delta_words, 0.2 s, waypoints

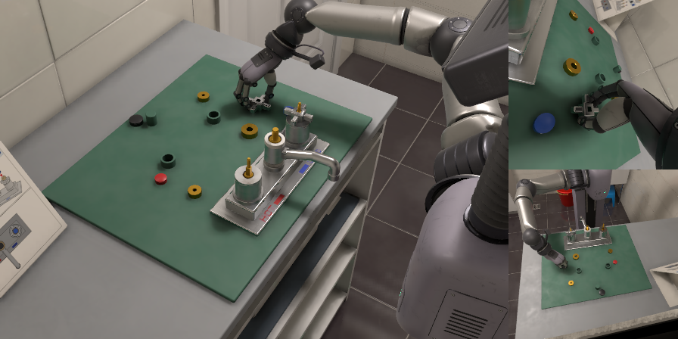R 15 794 987, 0 100 0, -93 0 -37, 26, tips 13 19 105, 20 57 105, 5 57 106, -9 34 54. Camera 815, 1 71 70, 100 -1 0

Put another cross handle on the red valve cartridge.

R up 2 close 15t501510498i500494499m500493498r500500499
